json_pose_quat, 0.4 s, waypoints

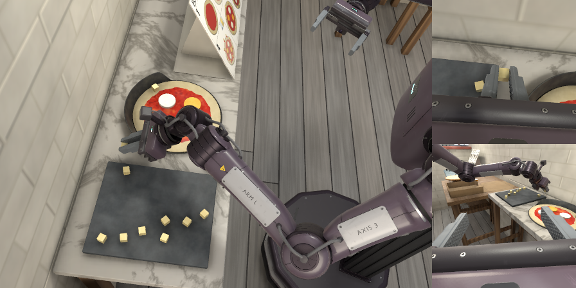R 340 -195 214, 24 97 -7, 97 -23 10, 110. L 730 267 79, 75 24 -62, 30 -95 0, 15. Base. Camera 410 675 905, 12 -52 -85, -93 -36 9
{"right": {"position": [0.340, -0.195, 0.214], "rotation": [0.394, -0.553, -0.479, -0.557], "gripper": 0.110}, "left": {"position": [0.730, 0.267, 0.079], "rotation": [0.067, -0.888, -0.137, -0.433], "gripper": 0.015}, "base": [0.000, 0.000, 0.000]}

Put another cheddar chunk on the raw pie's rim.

{"right": {"position": [0.340, -0.196, 0.213], "rotation": [0.394, -0.552, -0.480, -0.557]}, "left": {"position": [0.764, 0.150, 0.073], "rotation": [0.064, -0.888, -0.126, -0.437], "gripper": 0.011}}
